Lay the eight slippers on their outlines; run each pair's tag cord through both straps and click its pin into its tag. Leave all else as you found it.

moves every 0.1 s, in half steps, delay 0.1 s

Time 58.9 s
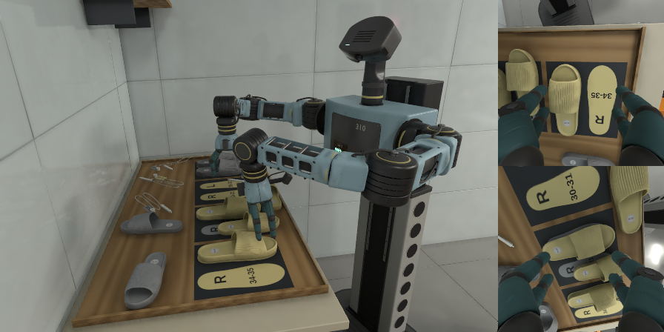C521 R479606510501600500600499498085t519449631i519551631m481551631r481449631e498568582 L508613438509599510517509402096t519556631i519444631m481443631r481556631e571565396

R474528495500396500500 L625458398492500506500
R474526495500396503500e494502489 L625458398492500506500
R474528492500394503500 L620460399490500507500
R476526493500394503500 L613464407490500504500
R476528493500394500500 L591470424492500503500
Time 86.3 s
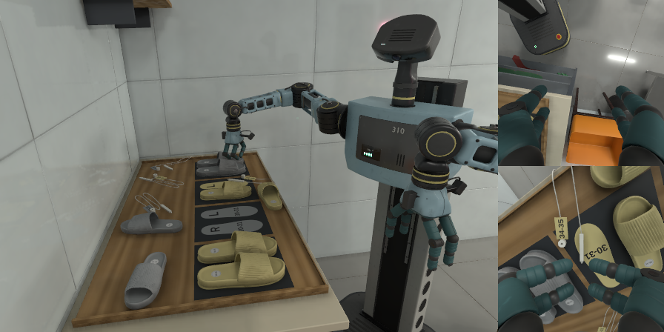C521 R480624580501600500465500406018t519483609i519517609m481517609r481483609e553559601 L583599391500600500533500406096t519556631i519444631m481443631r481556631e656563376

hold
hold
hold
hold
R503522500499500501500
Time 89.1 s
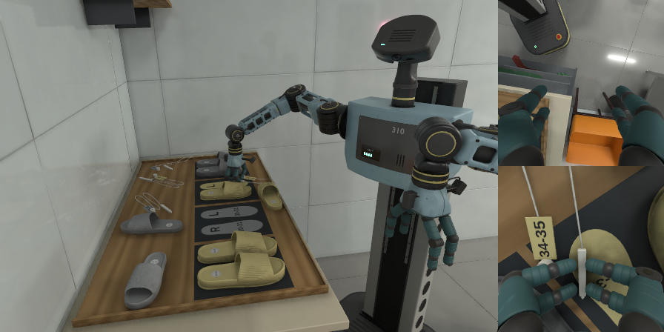C521 R480648580500600500465500406008t519488609i519512609m481513609r481488609e548562600 L583599391500600500533500406096t519556631i519444631m481443631r481556631e656563376

Rt500505500i500495500m500495500r500505500
Rt500499500i500500499m500499500r500505500
Rt500501499i500498498m500498498r500502498
Rt500501498i500497497m500497497r500502497
Ri500497498
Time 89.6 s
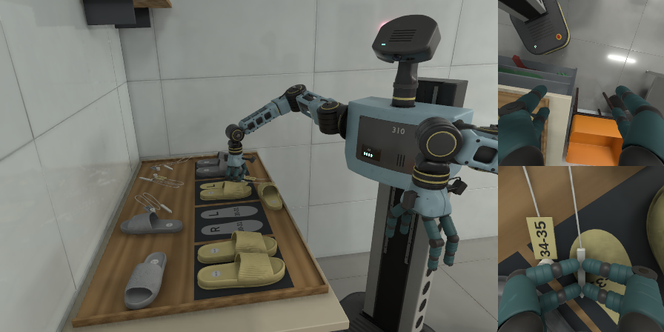C521 R480648580500600500465500406001t519491609i519509608m481509609r481492609e548562600 L583599391500600500533500406096t519556631i519444631m481443631r481556631e656563376

Rt500502499i500497498r500503498
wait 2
R497486497
R491472492
R474472478
R459482465
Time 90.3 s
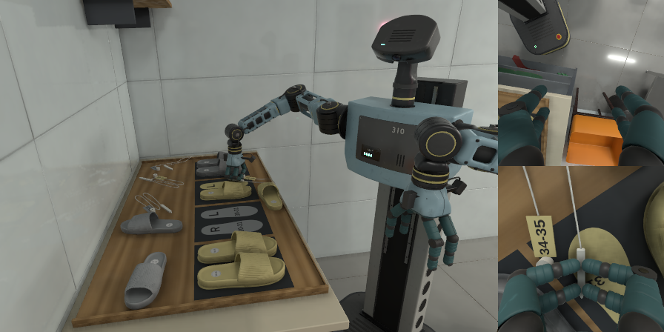C521 R480646580500600500465500406001t519492608i519509608m481509608r481492608e548562600 L583599391500600500533500406096t519556631i519444631m481443631r481556631e656563376

R454498461
R461508468
R479516482
R491520492
R499516499
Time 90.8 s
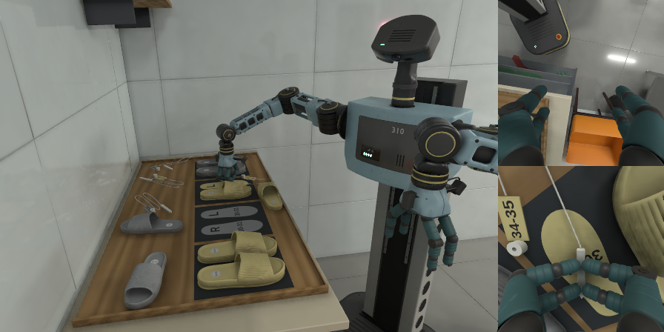C521 R472646573500600500465500406001t519492608i519509608m481509608r481492608e540564597 L583599391500600500533500406096t519556631i519444631m481443631r481556631e656563376

hold
hold
hold
hold
hold
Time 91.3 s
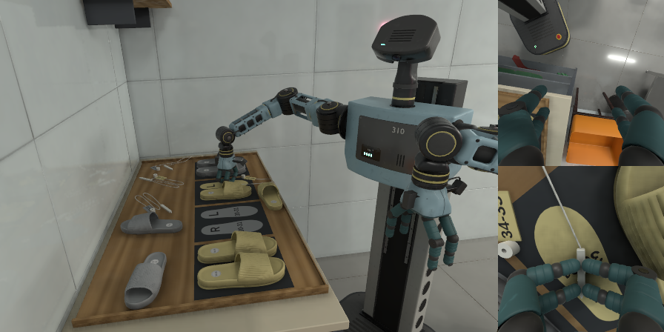C521 R471648573500600500465500406001t519492608i519509608m481509608r481492608e539564596 L583599391500600500533500406096t519556631i519444631m481443631r481556631e656563376

hold
Ri500497499m500498499r500502499
Rt500501500i500499500m500499500r500501500
Rt500499500i500501500m500501500r500499500
R503500500t500496500i500504500m500503500r500496500
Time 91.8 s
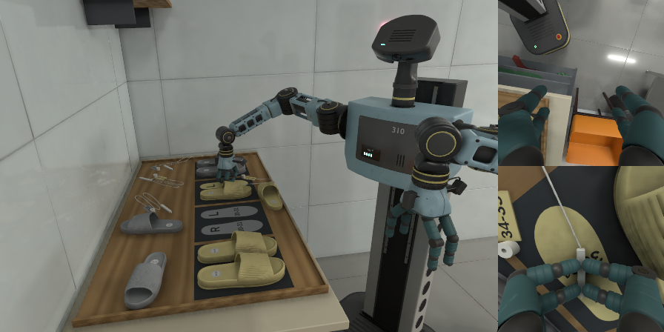C521 R471648573500600500465500406001t519492608i519509608m481509608r481492609e539564596 L583599391500600500533500406096t519556631i519444631m481443631r481556631e656563376

Rt500494500i500506500m500506500r500494500
Rt500493500i500507500m500507500r500492500
hold
Rt500497500
Rt500498501i500502501
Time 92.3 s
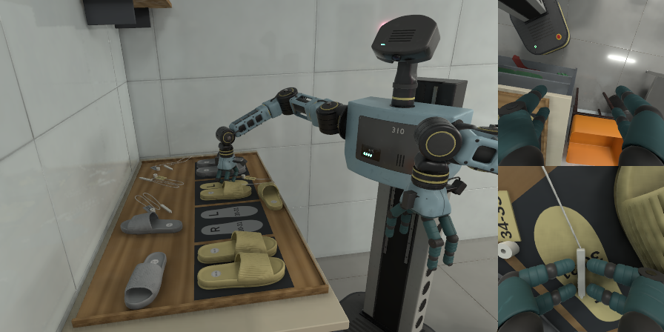C521 R471648573500600500465500406014t519485608i519515608m481515609r481485609e539564596 L583599391500600500533500406096t519556631i519444631m481443631r481556631e656563376

Rm500501501
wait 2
R503476500r500500501
R503450500
R501414499e523498511
R499388501
